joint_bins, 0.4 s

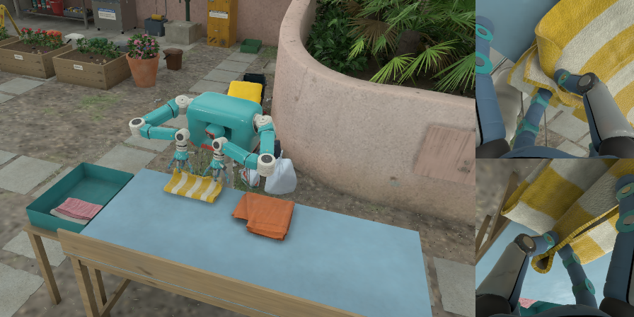R joints 70 42 -67 129 67 -95 93, 363 -111 870, 20 3 -98, 98 8 20, 1, tips 0 -4 123, 76 0 122, 0 11 124, -76 0 122. L joints 72 39 -69 132 68 -98 -73, 341 109 869, 19 0 -98, 98 8 19, 3, tips 0 8 125, 75 0 122, 0 -8 124, -76 0 122. Torso joints 389. Base. Camera 1855 844 2095, -78 -31 -54, -40 91 5

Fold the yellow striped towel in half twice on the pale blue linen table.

126 128 126 131 124 127 131 0 128 128 128 128 128 128 128 128 128 128 128 128 127 127 126 131 124 127 131 0 128 128 128 128 128 128 128 128 128 128 128 128 128 128 128 128
